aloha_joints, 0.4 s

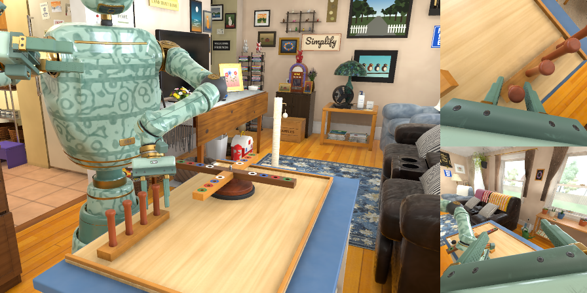R joints 18 69 8 113 -62 53 -82, 485 -296 1212, 55 83 -7, 80 -50 34, 110. L joints 80 -1 -103 82 -152 72 46, 486 -118 842, 40 -24 -88, -52 -85 0, 42. Torso joints 327. Base. Camera 1180 -584 1230, -68 68 -27, 71 71 1
[1.400, -0.018, -1.806, 1.436, -2.656, 1.262, 0.800, 0.38, 0.323, 1.213, 0.147, 1.972, -1.073, 0.933, -1.424, 1.00, 0.327, 0.000, 0.000, 0.000]

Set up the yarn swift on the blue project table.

[1.373, -0.027, -1.812, 1.401, -2.669, 1.235, 0.801, 0.38, 0.322, 1.212, 0.147, 1.972, -1.073, 0.934, -1.425, 1.00, 0.327, 0.000, 0.000, 0.000]
